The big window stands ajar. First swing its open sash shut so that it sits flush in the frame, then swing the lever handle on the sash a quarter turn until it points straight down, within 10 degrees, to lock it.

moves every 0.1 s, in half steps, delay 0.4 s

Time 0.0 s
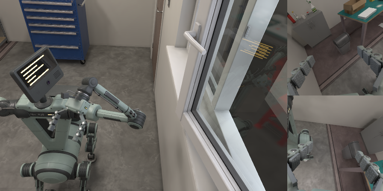C540 R296676413567564462469478408116e232706480 L429676384466551421411510545116e503711442

hold
R500496500 L500494500
R500482500e500482500 L500482500e500482500
R500466500e500466500 L500466500e501466502
R500454500e503452503 L500454500e497456497
R500456500e503454503 L500456500e497458495
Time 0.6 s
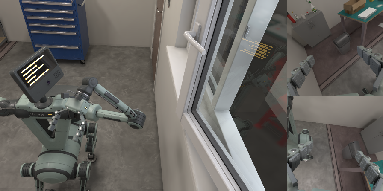C540 R296676413567564462469478408116e232706480 L429676384466551421411510545116e503711442

R500458500e501458502 L500460500e499460498
R500458500e500460500 L500460500e500460500
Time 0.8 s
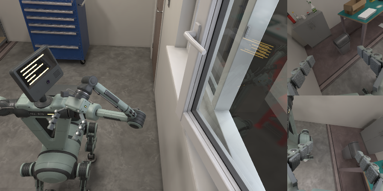C540 R296673413567564462469478408116e232704480 L429673383466551421411510545116e503709441

R500460500e500462500 L500460500e500460500
R500464500e500464500 L500464500e501462502
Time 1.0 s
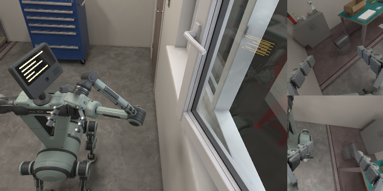C540 R296668413567564462469478408116e232699481 L429667384466551421411510545116e503704441

R500474500e495476495 L500474500e503470505
R500488500e494492493 L500488500e506484507
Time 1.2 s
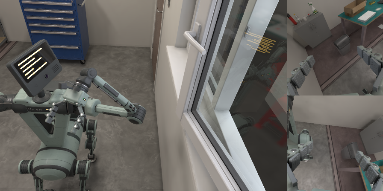C540 R296663413567564462469478407116e232694481 L429663384466551421411510545116e502700441

L500498500
hold
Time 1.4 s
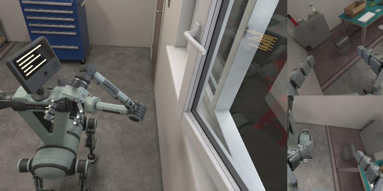C540 R296659413567564462469478408116e232689481 L429658384466551421411510545116e502695441

hold
hold
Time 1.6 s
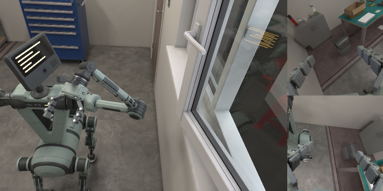C540 R296656413567564462469478408116e232686480 L429656384466551421411510545116e503692441

L499488498498502509500
L497476497496502518500
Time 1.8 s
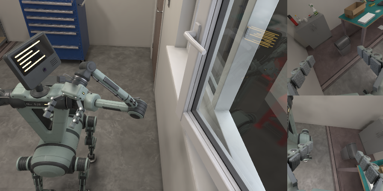C540 R296656413567564462469478408116e231686480 L429656384466551421411510545116e503691442

L499468496496502522500
L497460497495504526500
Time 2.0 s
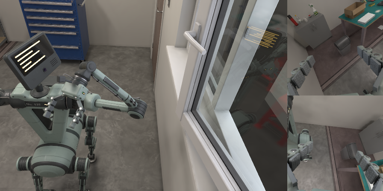C540 R296656413567564462469478408116e232686480 L429656384466551421411510545116e503691442

L498454494492506531500
L498450494491506536500
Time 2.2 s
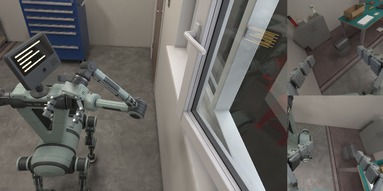C540 R296656413567564462469478408116e232686480 L429654383463548421411506545116e503691442

L499448496491506537500
L501448496491506537500
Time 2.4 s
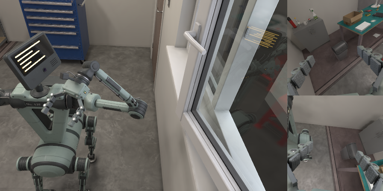C540 R296656413567564462469478408116e232686480 L429650383458543420411499546116e504692443

L503448497491506537500
L505448497491508537500
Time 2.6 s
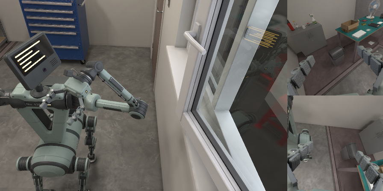C540 R296656413567564462469478408116e232686480 L428645382451535420413490548116e504693444

L508450498491508536500
L508450498491508536500
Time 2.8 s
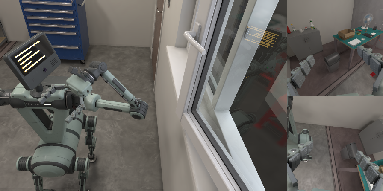C540 R296656413567564462469478408116e232686480 L428639382445525420417479551116e505695445

L508452500491508537500
L510452499491508537500
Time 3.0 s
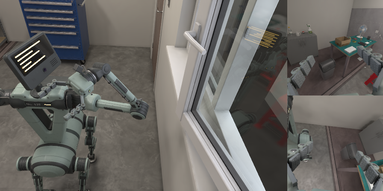C540 R296656413567564462469478408116e232686480 L429634381440515421422469554116e506697447

L513454501491508536500
L515454500489508536500e506510523
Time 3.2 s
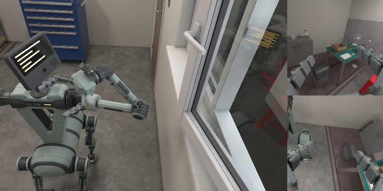C540 R296656413567564462469478408116e232686480 L430628381436504423428460557116e507699448

L517456502489508536500
L519458501491508536500
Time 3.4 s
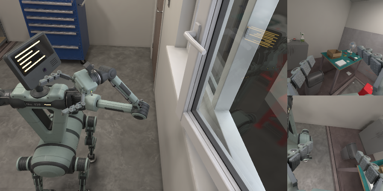C540 R296656413567564462469478408116e232686480 L431623381434492425436452561116e507701450

L521460501491510536500
L521460503489510536500
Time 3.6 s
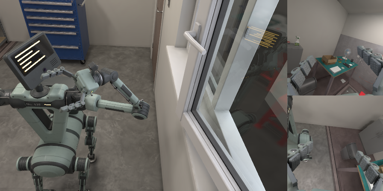C540 R296656413567564462469478408116e232686480 L432617381434480428445446564116e508702451

L524462504489510536500
L526464503489510536500
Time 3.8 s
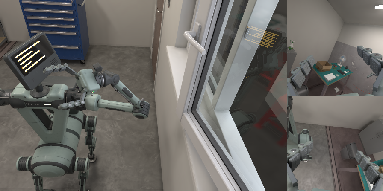C540 R296656413567564462469478408116e232686480 L435611381436466431458441569116e509704454

L528466503489510536500
L528468503490510534500
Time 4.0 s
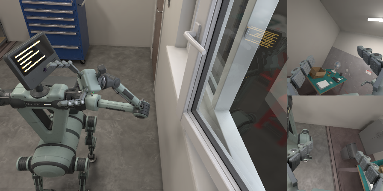C540 R296656413567564462469478408116e232686480 L437608381437457435466439572116e509704455

L524476504493508527500
Re502500499 L516484504493506519500e504484522
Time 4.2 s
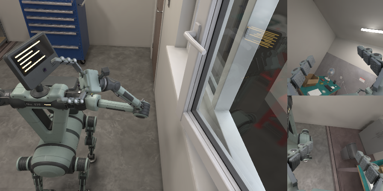C540 R296656413567564462469478408116e232686480 L439604382442446439478438576116e509705456

L515488502494506516500
Re500502500 L517488502494506518500e501484518
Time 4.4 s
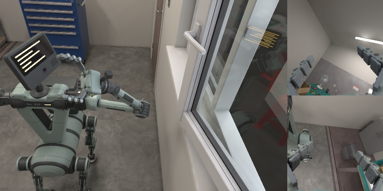C540 R296656413567564462469478408116e232686480 L442600382447436444489439579116e509706457

L525484502494506522500e499486513
L535476505489508530500e499494498
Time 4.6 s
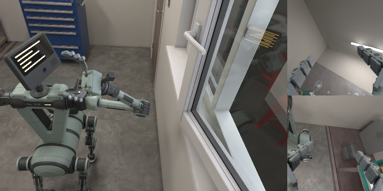C540 R296656413567564462469478408116e232686480 L444598383452430447497441581116e509705458

L538480502488512534500
L538482502488512534500
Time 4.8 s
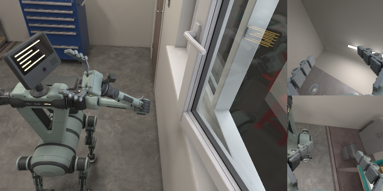C540 R296656413567564462469478408116e231686480 L446596383454426450503443582116e510703460

L540482504486512533500
L541484506486514533500
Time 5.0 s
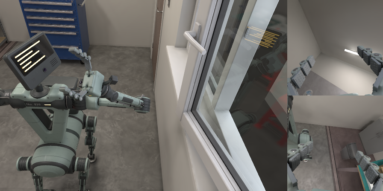C540 R296656413567564462469478407116e232686480 L449594384461420454511446584116e510702461

L542488503486514533500
L543488505486514533500
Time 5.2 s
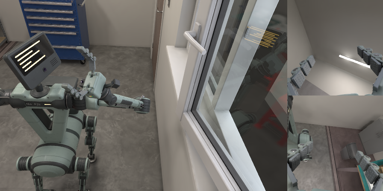C540 R296656413567564462469478408116e232686480 L453592384469414459522452585116e510702460

L543490505484514533500
L545492505484514533500
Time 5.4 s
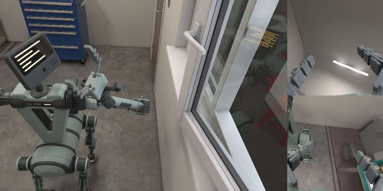C540 R296656413567564462469478408116e232686480 L458590385479409466531460586116e509702458

L546494502484514531500
L546496502484514531500e490494470
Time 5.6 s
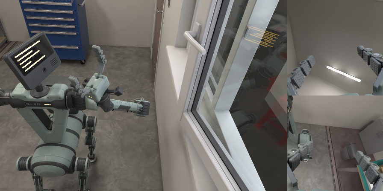C540 R296656413567564462469478408116e232686480 L463588385489405472540469586116e509702455

L547498504482514532500
L547498504481514530500
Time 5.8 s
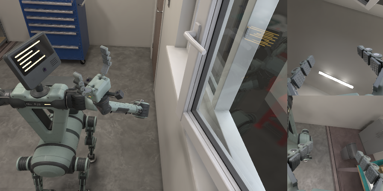C540 R296656413567564462469478408116e232686480 L467587386499402478549480585116e508702452

L548502502481514530500
L548504502481514530500
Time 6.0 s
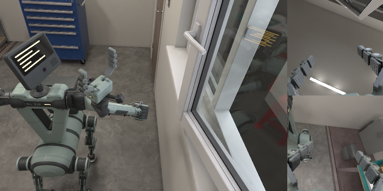C540 R296656413567564462469478408116e232686480 L473587386510402484555492583116e507702448

L548504502479514528500
L549504499479514528500
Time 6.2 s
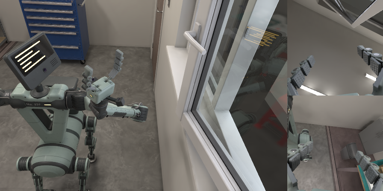C540 R296656413567564462469478408116e232686480 L478587387521403490560505580116e506701445

L549504497479514528500
L549504499477514529500e481488466
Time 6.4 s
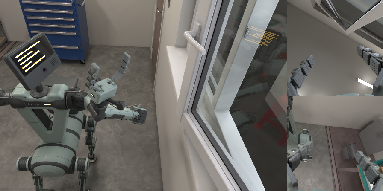C540 R296656413567564462469478408116e232686480 L483587387531405496563517576116e504701441

L549506499476514527500e478486464
L551506499476512525500e475490461
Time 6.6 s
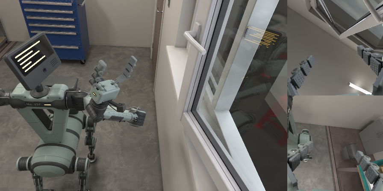C540 R296656413567564462469478408116e232686480 L489587387541409502564530570116e503701437

L550506495476512525500e473488462
L550504495474514526500
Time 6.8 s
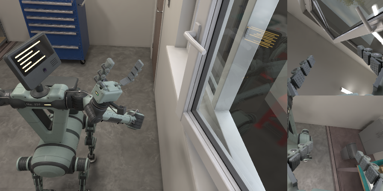C540 R296656413567564462469478408116e232686480 L494588387551414507564543564116e500701432

L550502495473514524500
L550502493473512524500
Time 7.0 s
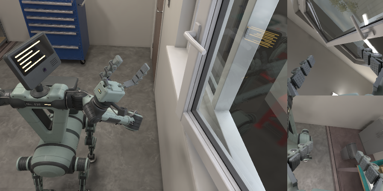C540 R296656413567564462469478408116e232686480 L500588387560421512563555555116e498699428

L549500491473510522500
L549498491471510522500
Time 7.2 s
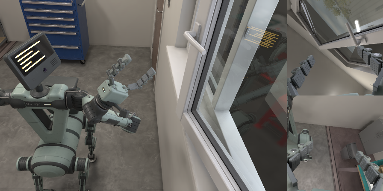C540 R296656413567564462469478408116e232686480 L506589386567428516559566547116e495698424

L542496493476508517500
L528496495482506511500
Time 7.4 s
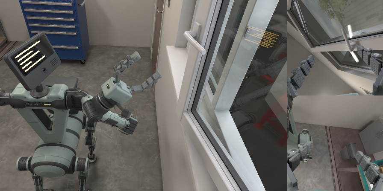C540 R296656413567564462469478408116e232686480 L511589386574436520555575536116e492696420

L516498498491504506500
hold
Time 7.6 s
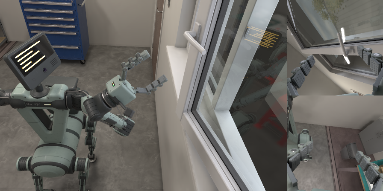C540 R296656413567564462469478408116e232686480 L517589384580445524549583525116e488693416

hold
L509496502500500500471
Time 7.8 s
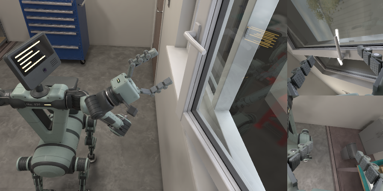C540 R296656413567564462469478408116e232686480 L521589384584452526545588516116e484690413

L522488506500500500460
L541478516500502500460e510482516
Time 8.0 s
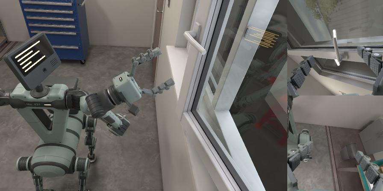C540 R296656413567564462469478408116e232686480 L523588384585455527543589513116e482688412

L558470522500502500460e514476523
L569464525500500500460
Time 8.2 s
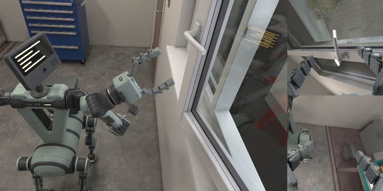C540 R296656413567564462469478408116e232686480 L523588384585454526544589513116e482688412

L570464523502502499460
L557470518502502499461
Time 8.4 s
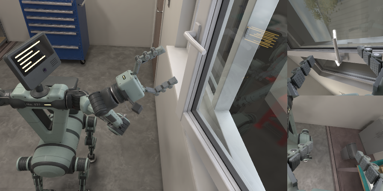C540 R296656413567564462469478408116e232686480 L526587385585455526543589513114e482687412

L543476513500502500467
L529482507
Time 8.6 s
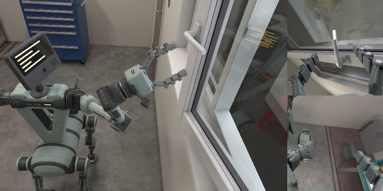C540 R296656413567564462469478408116e232686480 L533583387585455526543589513093e484684414

L520490505
L511496503
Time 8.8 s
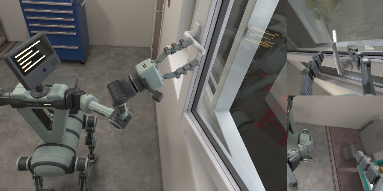C540 R296656413567564462469478408116e232686480 L541579390585455526543589513064e484681416

hold
hold
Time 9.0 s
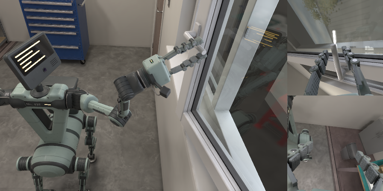C540 R296656413567564462469478408116e232686480 L545577391586455526543589512038e484678417

L500500500500500500462
L500500500
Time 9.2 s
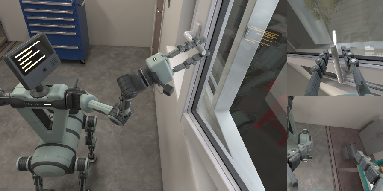C540 R296656413567564462469478408116e232686480 L547576392586455525543589513038e483677418

hold
hold
hold
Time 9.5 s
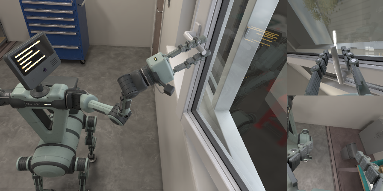C540 R296656413567564462469478408116e232686480 L547576392586455525543589513038e483677418

hold
hold
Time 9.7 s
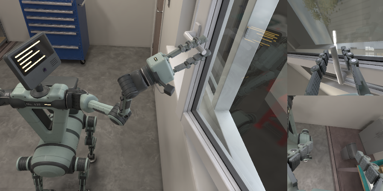C540 R296656413567564462469478408116e232686480 L547576392586455525543589513037e483677418

hold
hold
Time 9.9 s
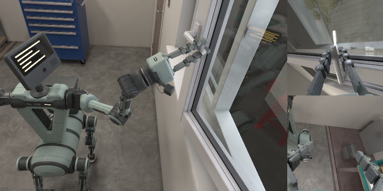C540 R296656413567564462469478408116e232686480 L547576392586455525543589513017e483677418

hold
L509500504500502500500
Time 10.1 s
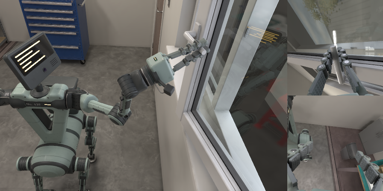C540 R296656413567564462469478408116e232686480 L547576392586455525543589513015e483677418

L519498507500504500500
L539498514500510500500
L557498518500514500500
L574498522500518500500
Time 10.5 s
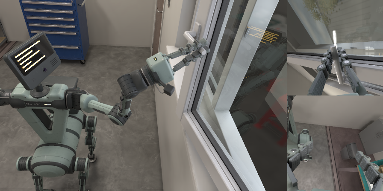C540 R296656413567564462469478408116e232686480 L547576392586455525543589513015e483677418

L582498521499520498500
L577498517499518498500
